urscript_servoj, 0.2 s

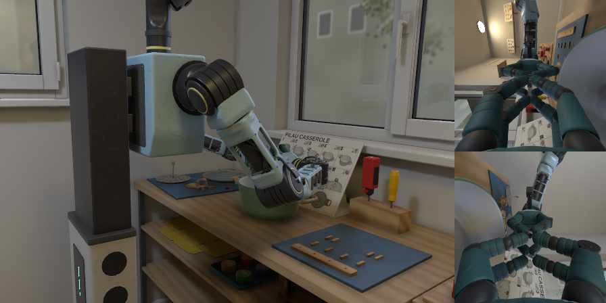R joints 31 9 -35 69 -66 63 91, 506 88 205, -1 100 0, 0 0 100, 5, tips 19 -10 109, 19 11 109, -19 11 109, -19 -11 109. L joints 49 46 -71 72 -14 66 68, 505 98 203, 1 -100 0, 0 0 -100, 0, tips 19 7 131, 19 -9 131, -19 -6 130, -19 6 130. Torso joints 741. Base. Camera -342 -890 446, 56 81 -16, 83 -56 1
servoj([0.5404, 0.1654, -0.6089, 1.2010, -1.1519, 1.0918, 1.5837]) # right
rq_move(245) # right
set_thumb([0.019, -0.010, 0.109]) # right
set_index([0.019, 0.011, 0.109]) # right
set_middle([-0.019, 0.011, 0.109]) # right
set_ring([-0.019, -0.011, 0.109]) # right
servoj([0.8498, 0.8021, -1.2369, 1.2533, -0.2512, 1.1502, 1.1952]) # left
rq_move(255) # left
set_thumb([0.019, 0.007, 0.131]) # left
set_index([0.019, -0.009, 0.131]) # left
set_middle([-0.019, -0.006, 0.130]) # left
set_ring([-0.019, 0.006, 0.130]) # left
set_torso([0.741])
set_base([0.000, 0.000, 0.0000])

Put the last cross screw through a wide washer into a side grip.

rq_move(255) # right
set_thumb([0.019, -0.005, 0.109]) # right
set_index([0.019, 0.006, 0.109]) # right
set_middle([-0.019, 0.006, 0.109]) # right
set_ring([-0.019, -0.006, 0.109]) # right
set_thumb([0.019, 0.001, 0.129]) # left
set_index([0.019, 0.003, 0.126]) # left
set_middle([-0.019, 0.002, 0.126]) # left
set_ring([-0.019, -0.002, 0.126]) # left
set_base([0.000, 0.000, -0.0001])
